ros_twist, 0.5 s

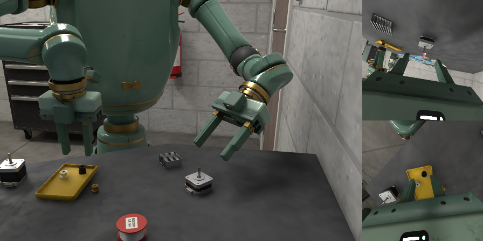R 444 -207 63, -6 3 -100, 52 85 -1, 38. L 590 35 81, 19 -78 -60, 96 26 -3, 66. Camera 1116 -278 358, -85 39 -34, 42 91 0

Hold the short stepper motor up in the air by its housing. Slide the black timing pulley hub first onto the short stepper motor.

right_twist: {linear: {x: -0.002, y: 0.001, z: -0.008}, angular: {x: 0.00, y: 0.00, z: -0.03}}
right_gripper: {position: 0.038}
left_twist: {linear: {x: 0.002, y: -0.010, z: -0.014}, angular: {x: -0.06, y: -0.05, z: -0.08}}
left_gripper: {position: 0.066}
